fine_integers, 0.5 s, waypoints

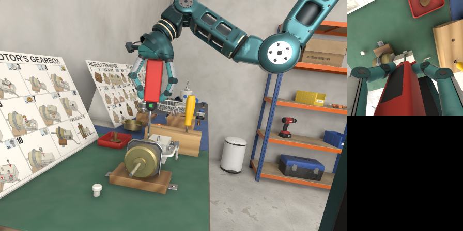R 503 -41 1003, 0 3 -100, -82 -58 -1, 38, tips 0 -29 151, 20 11 151, -27 16 151. Camera 408 562 1077, 5 -98 -20, -99 -7 13
50286,-4110,100296,-27678,14362,265,3839,0,-2860,15146,1978,1142,15057,-2687,1552,15091

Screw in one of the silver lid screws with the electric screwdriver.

50129,-4088,99241,-27587,14596,398,2423,-100,34,13693,-1087,-638,12993,410,-947,13065
